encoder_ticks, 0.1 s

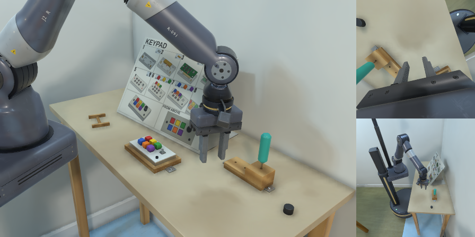R joints 69 47 83 1 51 64, 243 -448 895, 0 2 -100, -73 69 2, 38. Torso joints 533. Camera -389 -670 1308, 81 40 -43, 45 -89 1
2828,2585,2987,2058,2633,2778,38,533

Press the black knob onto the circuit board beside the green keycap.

2859,2655,2848,2054,2697,2792,38,533
